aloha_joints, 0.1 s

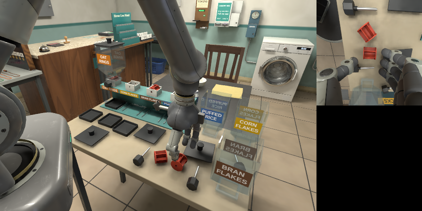R joints -30 30 -20 125 12 33 -50, 481 91 95, 0 0 -100, 82 58 0, 58, tips 0 -42 176, 30 39 178, 0 39 178, -30 39 178. Torso joints 756. Base. Camera 224 -300 512, 35 80 -48, 91 -40 0
[-0.523, 0.519, -0.348, 2.177, 0.212, 0.581, -0.867, 0.38, 0.000, -0.042, 0.176, 0.030, 0.039, 0.178, 0.000, 0.039, 0.178, -0.030, 0.039, 0.178, 0.756, 0.000, 0.000, 0.000]

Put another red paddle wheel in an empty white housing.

[-0.517, 0.535, -0.340, 2.173, 0.222, 0.568, -0.867, 0.38, 0.000, -0.042, 0.176, 0.030, 0.039, 0.178, 0.000, 0.039, 0.178, -0.030, 0.039, 0.177, 0.756, 0.000, 0.000, 0.000]
